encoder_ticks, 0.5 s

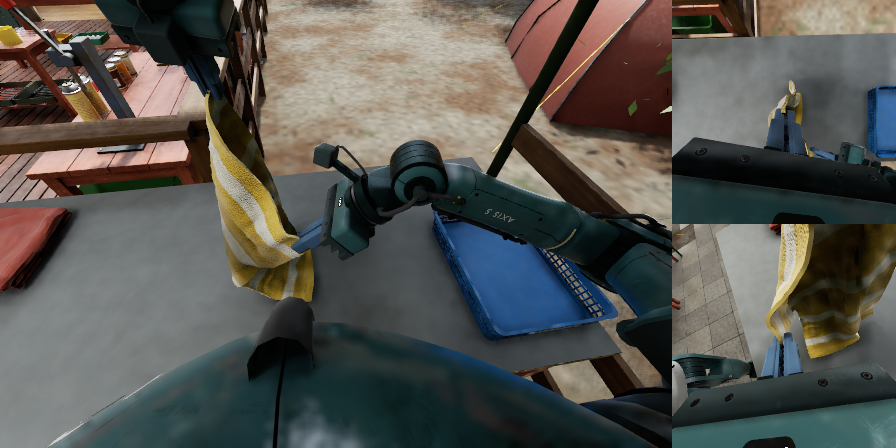R joints 50 39 -59 126 -108 63 -2, 369 7 1076, 11 72 -69, 97 -22 -8, 3. L joints 111 31 -83 101 -92 95 -124, 492 98 1271, 42 -1 -91, -22 -97 -10, 3. Torso joints 508. Base. Head -8 50. Camera 105 -11 1431, 64 -9 -77, -14 -99 0
2614,2495,1377,3477,822,2761,2027,3,3308,2404,1107,3203,999,3133,635,3,508,0,0,2048,1956,2618

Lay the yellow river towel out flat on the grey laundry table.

2672,2441,1364,3567,695,2914,2319,0,3306,2385,1107,3159,1007,3139,643,0,508,0,0,2048,1957,2618
